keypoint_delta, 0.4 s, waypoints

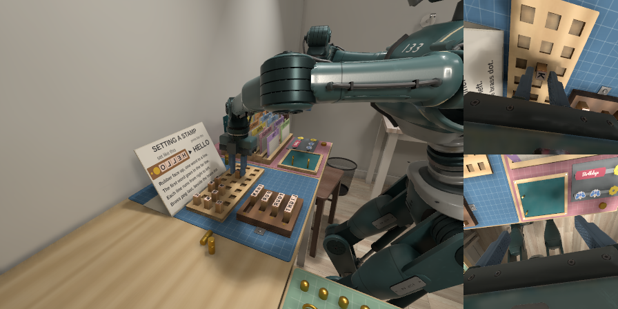R 273 156 791, 0 100 0, 38 0 92, 110. L 17 347 653, 0 100 0, 88 0 -47, 26. Base. Camera 387, 0 40 91, 100 1 0

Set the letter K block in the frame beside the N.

R500500500 L500500500496500503503500498 B499500500
